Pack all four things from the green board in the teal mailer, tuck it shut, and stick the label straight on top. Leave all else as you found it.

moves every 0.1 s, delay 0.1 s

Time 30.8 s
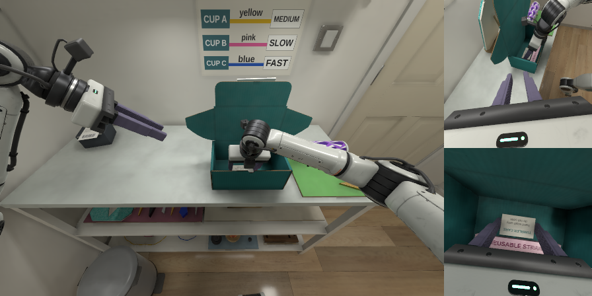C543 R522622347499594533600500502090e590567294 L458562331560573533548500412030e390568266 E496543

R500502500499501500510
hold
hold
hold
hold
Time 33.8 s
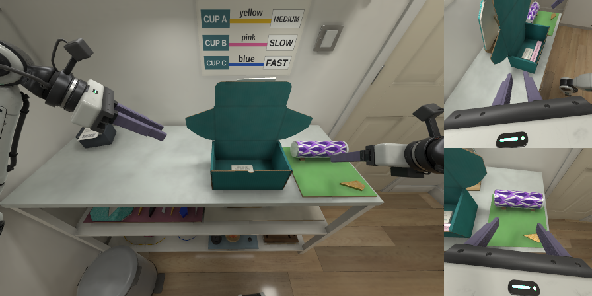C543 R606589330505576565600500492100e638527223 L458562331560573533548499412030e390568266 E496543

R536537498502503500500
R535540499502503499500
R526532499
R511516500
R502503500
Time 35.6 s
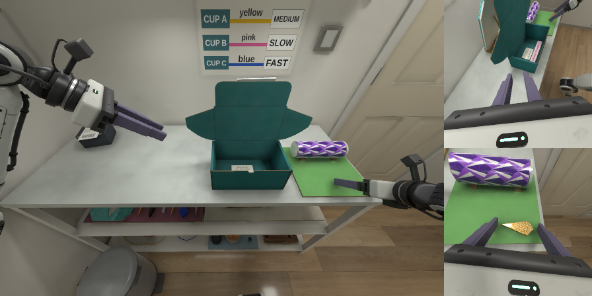C543 R624619330508575566599500488106e639529225 L458562331560573533548500412030e390568266 E496543

hold
hold
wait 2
R500500500500500500497
hold
R500500500500500500497
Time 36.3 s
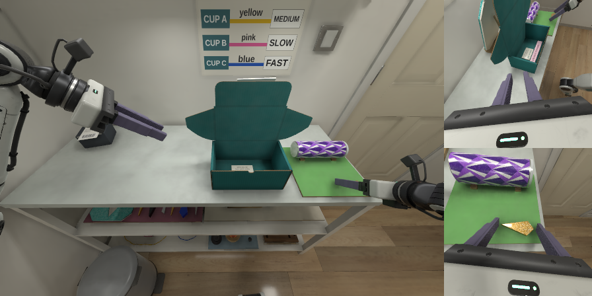C543 R624619330508575566599500488100e639529225 L458562331560573533548500412030e390568266 E496543

hold
R500500500500500500497
hold
R500500500500500500497
hold
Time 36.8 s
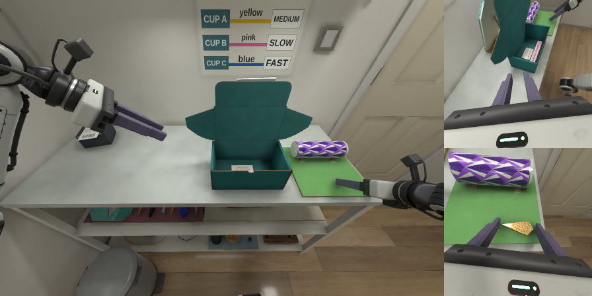C543 R624619330508575566599500488091e639529225 L458562331560573533548500412030e390568266 E496543

R500500500500500500497
hold
R500500500500500500497
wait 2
R500492500
R499479501
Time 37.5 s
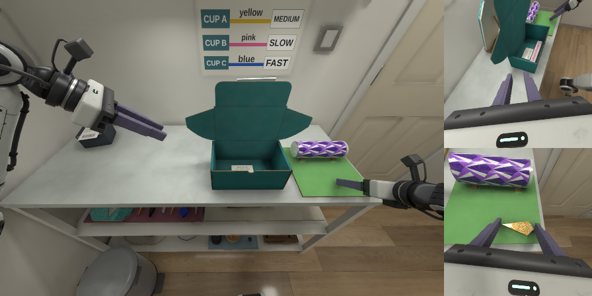C543 R624619330508575566599500488089e639529225 L458562331560573533548500412030e390568266 E496543

R495467505
R487460513499498500500
R481458518499497500500
R478458520499497500500
R474462520499498500500
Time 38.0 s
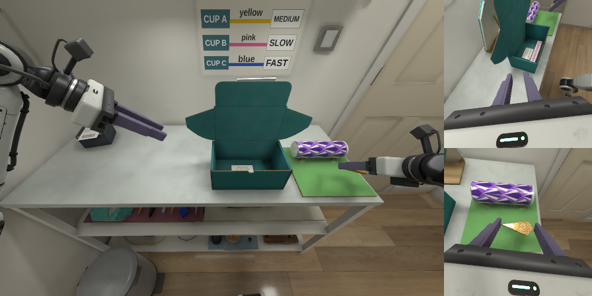C543 R617599336506575566600500491089e638527224 L459562331560573533548500412030e390568266 E496543

R469469518499498500500
R463479515499498500500
R456490512499498500500
R450496510499498500500
R448499509
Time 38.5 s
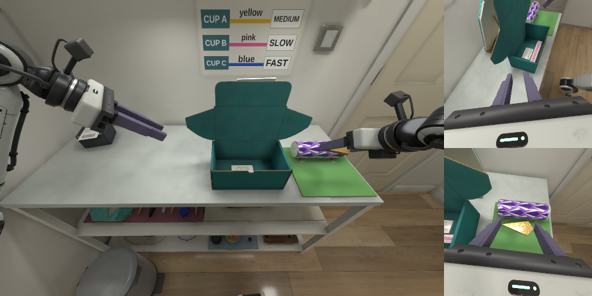C543 R597587344504577564600499495089e638536238 L458562331560573533548500413030e390568266 E496543

R447501509500498501500e487521544
R448501509e482519545
R447501508499498500500e477518548
R447501508499498500500
R447500509500498500500
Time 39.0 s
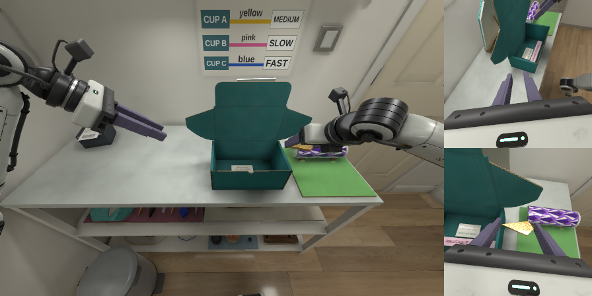C543 R567587349501578563600500498089e630548264 L458563331560573533548500413030e390568266 E496543

R447501508499498500500
R447501508499498500500
R448501508
R460500506500499500500
R481500503
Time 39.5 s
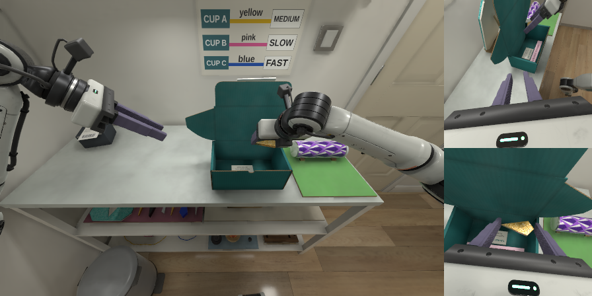C543 R538588353500579561600500501089e609555287 L459562331560573533548500413030e390568266 E496543

hold
hold
hold
R500518502498500501500
R500535505496500501500
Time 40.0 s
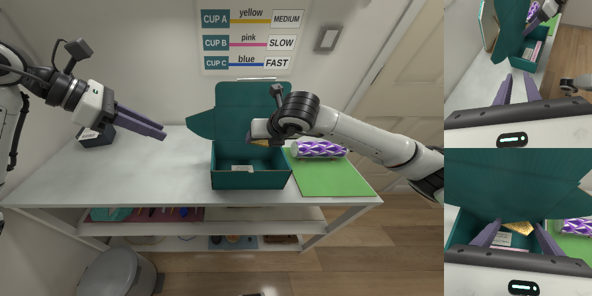C543 R536588354499579562600500501089e605556290 L459562331560573533548500412030e390568266 E496543

R501542507495500500500e499511497
R500541507495499500500
R500541506495499500500
R500539505496500500500
R500530504497500500500
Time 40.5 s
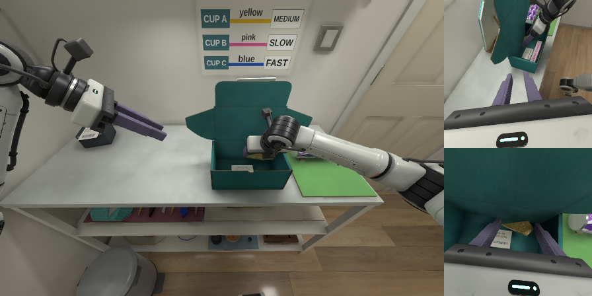C543 R536612357499585553600500502089e604562288 L458562331560573533548500413030e390568266 E496543

R500520502
R500514500
R499511499
R500506500
hold
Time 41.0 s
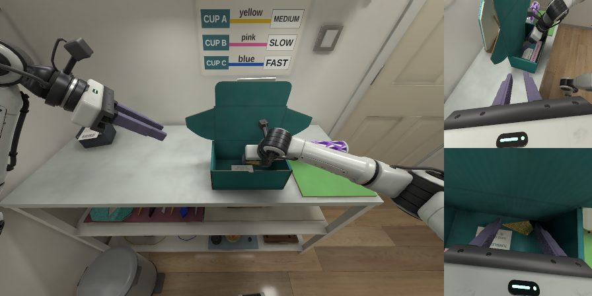C543 R536621358499585552600500502089e602566287 L458562331560573533548500412030e390568267 E496543

hold
hold
R500501500499500500511
hold
hold
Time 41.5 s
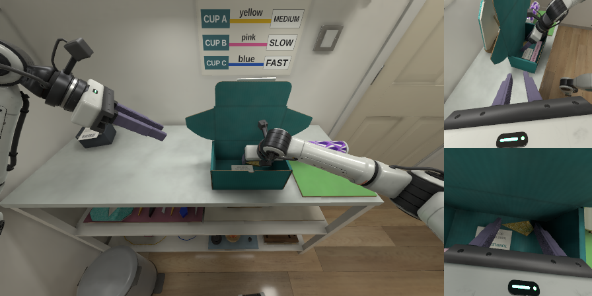C543 R536621358499586552600500502089e602567287 L459562331560573533548500412030e390568266 E496543

hold
R500488497501500500500
R500466492503500500500
R500450489505500500500
R502449488505499500500
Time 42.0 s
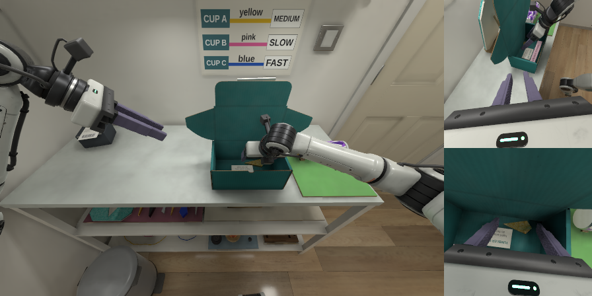C543 R536611355499584554600500502100e603565287 L458562331560573533548500412030e390568266 E496543

R504455490504495499500
R507463492504490497500
R510471494504486495500e521482489
R514476495504484495500e525482483
R518482496504483495500
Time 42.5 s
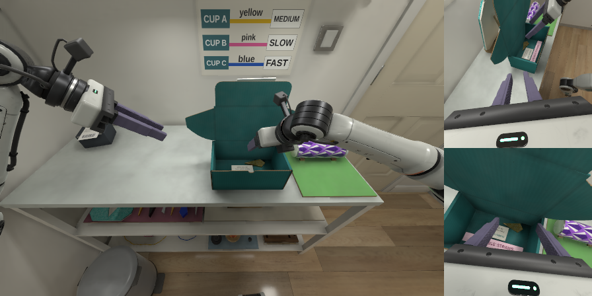C543 R540590351493579561598494519100e611555285 L459562331560573533548499412030e390568266 E496543

R522487497504482495500
R527492499503482495500
R533497499502482495500
R536501499502482495500
R537501500502482495500
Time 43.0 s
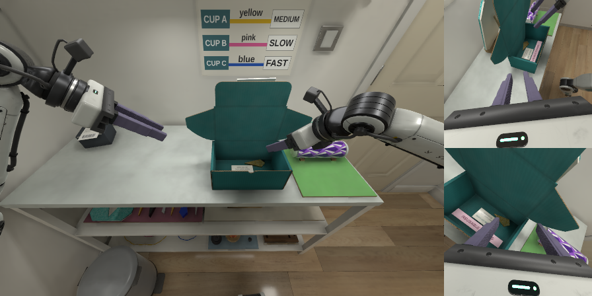C543 R555586349479577561585483550100e627548268 L458563331560573533548500412030e390568266 E496543

R537501500502483494500
R537502500502483494500
R536501500502482494500
R537501500502482494500
R536503501503482494500
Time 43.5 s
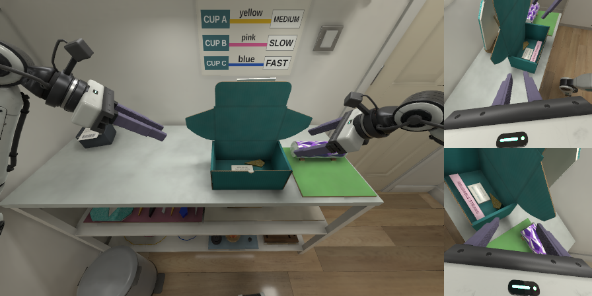C543 R575586350468577555561473574100e636542250 L458563331560573533548500412030e390568266 E496543

R534505503503482495500
R532508506502482494500
R530510510502482494500
R528513513502482494500
R527515516502482493500
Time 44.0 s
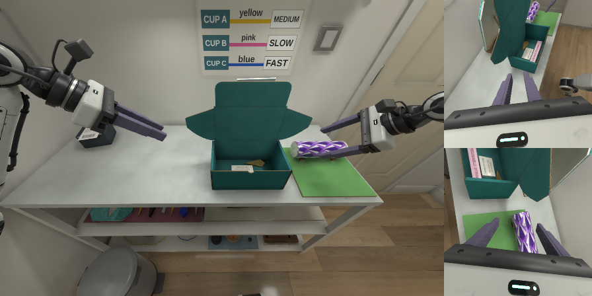C543 R593590353458579545529465589100e636541248 L459563331560573533548500412030e390568266 E496543

R526516517503482493500
R525516518503483494500
R519512514502487495500
R509506506501494497500
hold
